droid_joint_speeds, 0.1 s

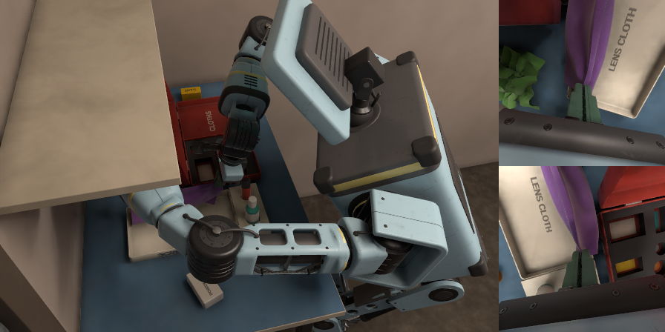R joints 146 6 -102 105 -87 83 75, 456 22 104, 31 -10 -95, 35 -91 21, 3. L joints 131 21 -95 67 105 -82 -113, 636 100 97, 3 -21 -98, -36 91 -21, 2. Torso joints 328. Base. Camera 277 751 951, 9 -68 -72, -99 -14 1

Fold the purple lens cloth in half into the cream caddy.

[-0.27, -0.20, 0.01, -0.27, 0.11, -0.10, -0.01, 0.95, -0.13, 0.06, -0.11, -0.09, 0.06, -0.18, -0.13, 1.00, -0.001, 0.000, 0.000, 0.00]
